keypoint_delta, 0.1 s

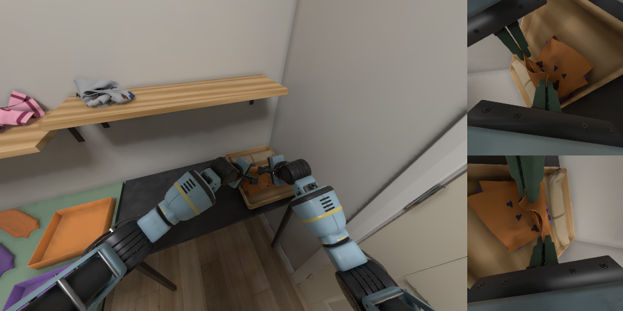R 150 513 479, -22 68 70, -19 -73 66, 3. L 65 518 456, 48 69 55, -51 72 -47, 3. Base. Head 0 42. Camera 597, 0 67 74, 100 0 0

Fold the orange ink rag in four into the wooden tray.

R502507492500505495498498501 L503505492497506495501500500 B500500500
